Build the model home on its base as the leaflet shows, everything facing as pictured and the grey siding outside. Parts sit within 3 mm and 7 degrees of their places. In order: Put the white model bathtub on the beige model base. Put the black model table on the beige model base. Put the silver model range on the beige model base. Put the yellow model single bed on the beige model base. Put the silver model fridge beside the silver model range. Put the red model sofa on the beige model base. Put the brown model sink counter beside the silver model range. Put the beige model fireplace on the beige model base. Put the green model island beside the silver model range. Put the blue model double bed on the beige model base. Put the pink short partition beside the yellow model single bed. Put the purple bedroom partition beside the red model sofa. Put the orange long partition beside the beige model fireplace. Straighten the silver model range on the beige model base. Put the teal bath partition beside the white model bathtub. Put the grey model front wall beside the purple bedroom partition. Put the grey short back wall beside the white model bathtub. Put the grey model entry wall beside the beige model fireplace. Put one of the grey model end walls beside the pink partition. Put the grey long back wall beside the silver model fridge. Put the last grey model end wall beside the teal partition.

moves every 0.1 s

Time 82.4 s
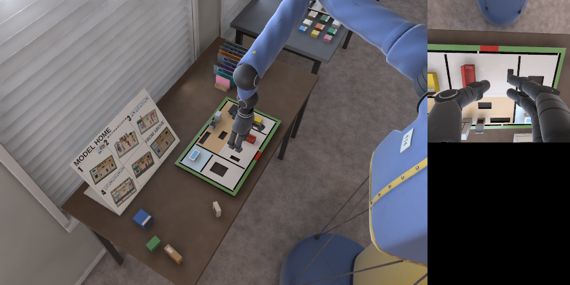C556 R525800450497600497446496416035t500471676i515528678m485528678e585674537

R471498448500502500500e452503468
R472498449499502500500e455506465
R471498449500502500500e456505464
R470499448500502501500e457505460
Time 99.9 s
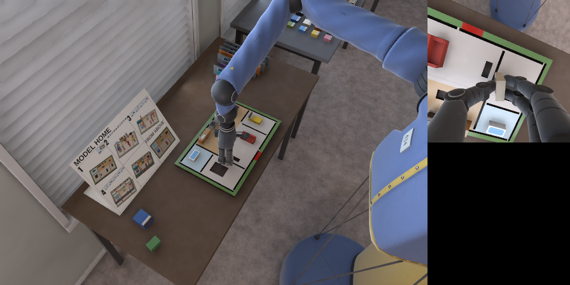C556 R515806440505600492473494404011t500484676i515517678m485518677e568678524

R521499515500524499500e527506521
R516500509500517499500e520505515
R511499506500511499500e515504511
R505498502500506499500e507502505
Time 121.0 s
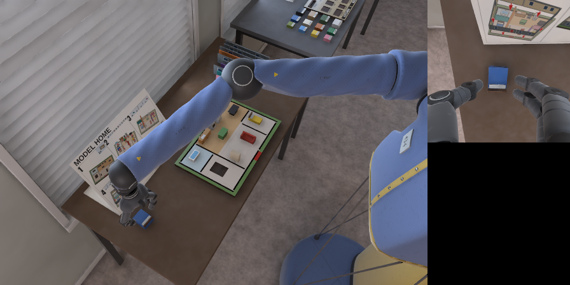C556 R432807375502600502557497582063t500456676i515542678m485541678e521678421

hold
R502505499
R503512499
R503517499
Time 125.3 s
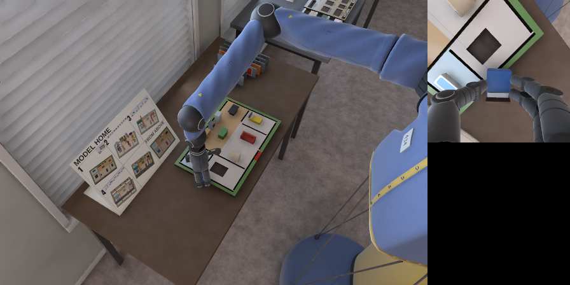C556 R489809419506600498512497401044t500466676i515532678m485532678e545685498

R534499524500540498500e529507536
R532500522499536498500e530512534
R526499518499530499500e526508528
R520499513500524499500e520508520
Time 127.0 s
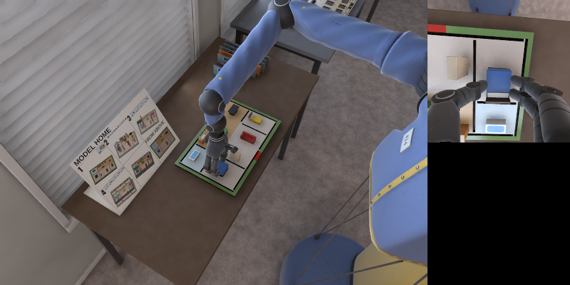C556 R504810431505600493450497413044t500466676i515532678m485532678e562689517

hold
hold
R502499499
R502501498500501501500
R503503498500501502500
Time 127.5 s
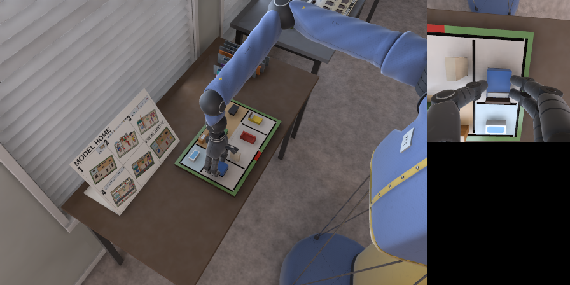C556 R504811431504600493449496414044t500466676i515532678m485532678e562689517

R502504499
R499504500m500478493
R498503500500500501500
R498502500
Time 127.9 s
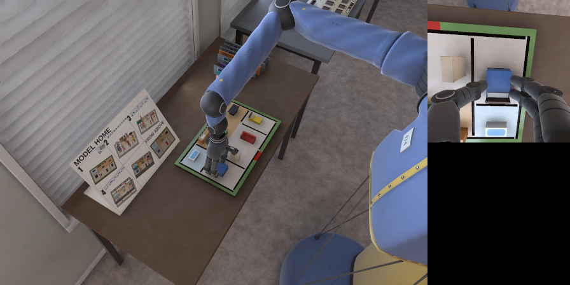C556 R504813431503600493449496414044t500466676i515532678m485532678e563691517

R500502499502500504500
R502502498504500506500
R502502498503500505500
hold
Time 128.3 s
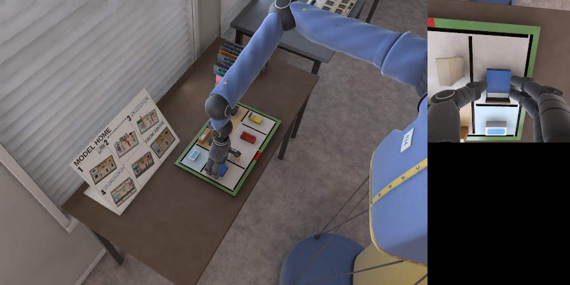C556 R504814431497600497450496414044t500466676i515532678m485532678e563692518

hold
Rt500522493i500482495m500483495
R501498499t500509498i500493499m500493499
Rt500499500i500501500m500501500
Rt500498500i500502500m500502500
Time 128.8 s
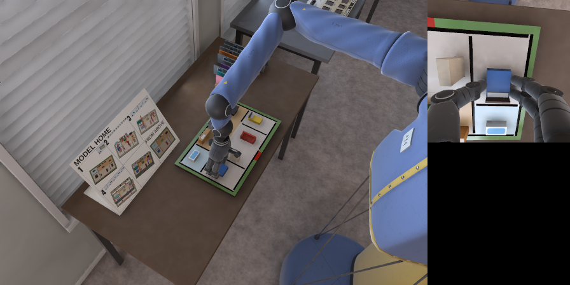C556 R504814431497600497450495414047t500464676i515534678m485534678e563692518

Rt500497500i500503500m500503500
Rt500497500i500504500m500504500
Rt500497500
Rt500498500i500503500
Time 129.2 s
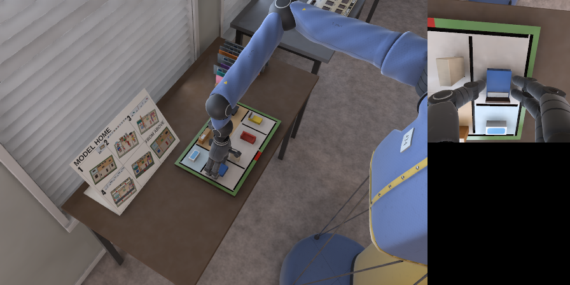C556 R504814431497600497450495414054t500461676i515537678m485537678e563692518

R500498498
R500497498t500499500m500501500
R501494499i500501500
R501490499m500501500
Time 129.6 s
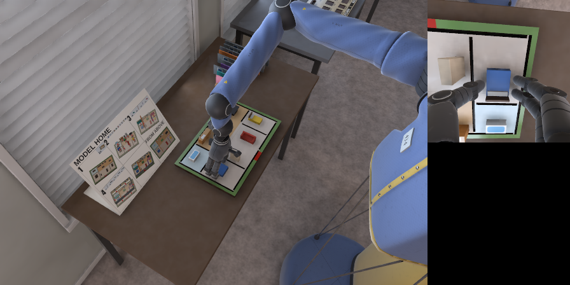C556 R504812431497600497449495414056t500460676i515538678m485538678e563691518

R501484499
R501480499
R501487499
hold
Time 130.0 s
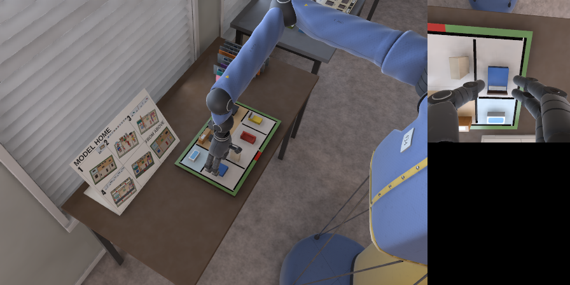C556 R505807431497600497450495414056t500460676i515539678m485539678e564688519

R500499499
hold
R501497499t500503501i500496500m500496500
R501493503t500511501i500488500m500488500
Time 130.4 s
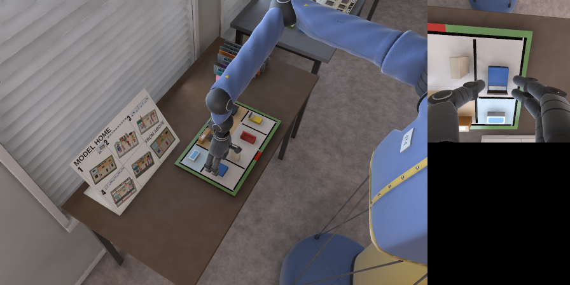C556 R504806431497600497450495414053t500461677i515537678m485537678e564688519

R501488509t500511500i500488500e506490507
R502486519t500513500i500488500m500488500
R503486529t500513500i500488500m500488500
R504487542t500512500i500488500m500488500
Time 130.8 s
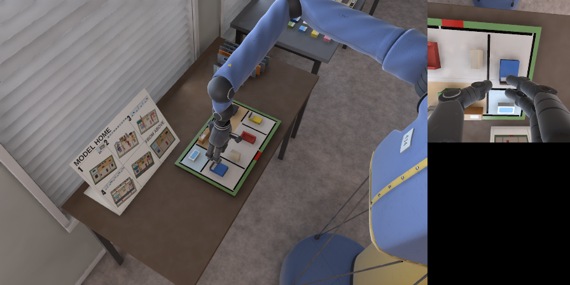C556 R505801442497600497450495414022t500477677i515522678m485522678e569683525

R504488551t500504499i500496499m500497499
R504491555t500512495i500489496m500490496e535490526
R504493556500500500500t500503499i500498499m500498499e535490524
R504494556t500510497i500492498m500492498e535494522
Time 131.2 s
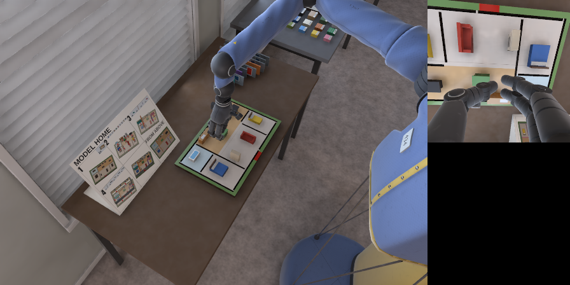C556 R506798467496600496450495414005t500486674i515514676m485515676e584679536

R504495557500501500500t500514494i500489496m500489496e535498520
R505497557t500497502i500501502m500501502e532499517
R505498557500500500500t500498502i500501502m500502502e530498515
R505499557t500490505i500507504m500506504e527497513
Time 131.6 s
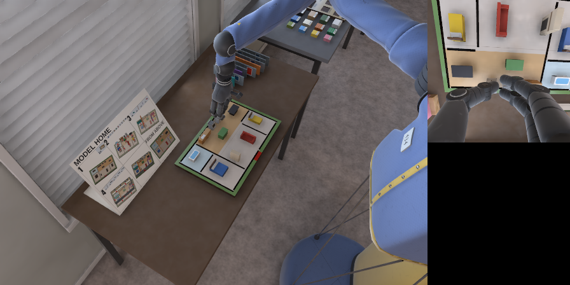C556 R507797493497600495449494414001t500489675i515512677m485512677e599677545

R505498557500500500500i500504501e525497511
R504497556e523499509
R504498557m500501500e518499507
R504499556t500499500e516499506
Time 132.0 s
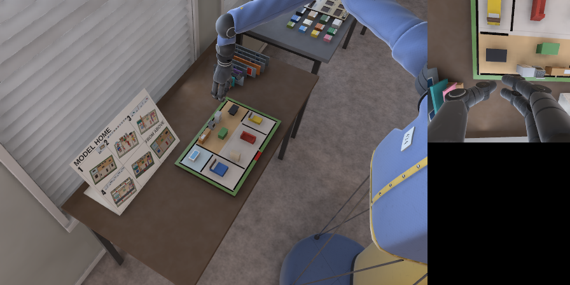C556 R508797519497600494449493414008t500484677i515515678m485514678e609676549

R504498556e514499504
R505498555500500500500e511501503
R504496553e506500502
R504499545e503502500
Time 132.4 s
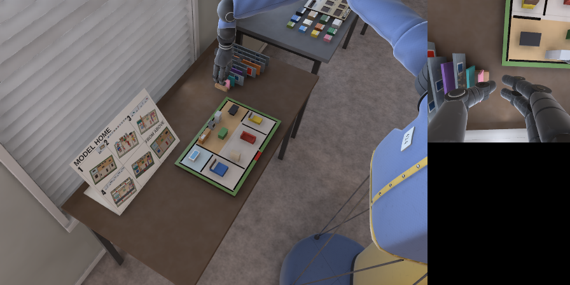C556 R509797544497600493449493414009t500484676i515515678m485515678e614675551

R503499536e501502499
R502497525e498500499
R502498516e497502499
R502498507e497502499
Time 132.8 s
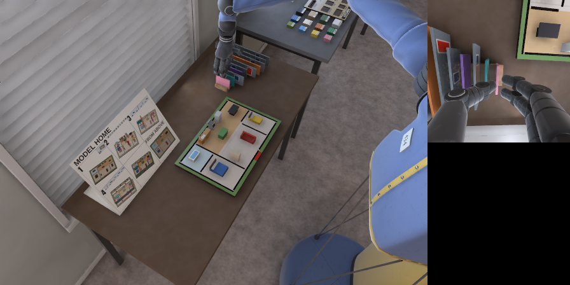C556 R509797554497600494449493414009t500484676i515515678m485515678e615675552

R501497502
hold
hold
R500498499
hold
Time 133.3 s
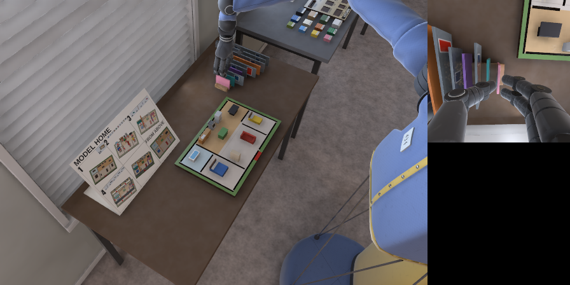C556 R509797555497600494449493414009t500484676i515515678m485515678e615675552

hold
hold
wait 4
R500501498
R499505497500500501500
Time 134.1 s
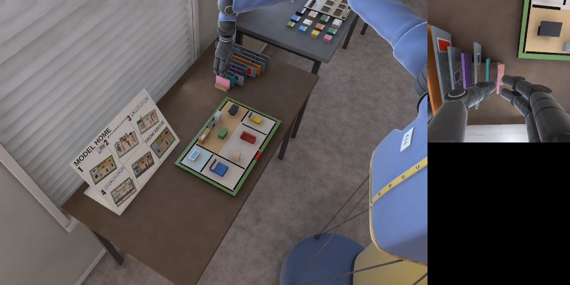C556 R509798554497600494449493414009t500484676i515515678m485515678e615675552

R499511497
R500514498499499500500
R500511498
R500506498
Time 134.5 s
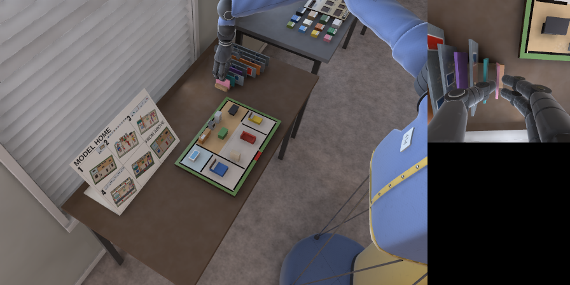C556 R508804554497600493450492414009t500484676i515515678m485515678e613678551

R501504499
R501504499
R501504498
R500503498
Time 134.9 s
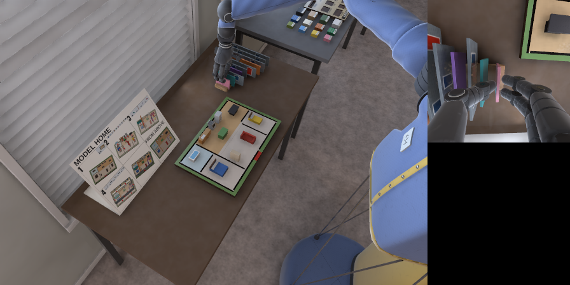C556 R508806554496600493450492414009t500484676i515515678m485515678e613679551

R500501499
hold
hold
hold
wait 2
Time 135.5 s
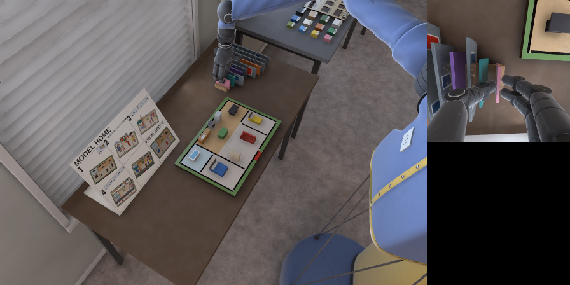C556 R508807554496600493450492414009t500484676i515515678m485515678e613679551

Rt500504500i500496500m500496500
Rm500495500
Rt500505500i500495500m500495500
Rt500499500i500495500m500499500
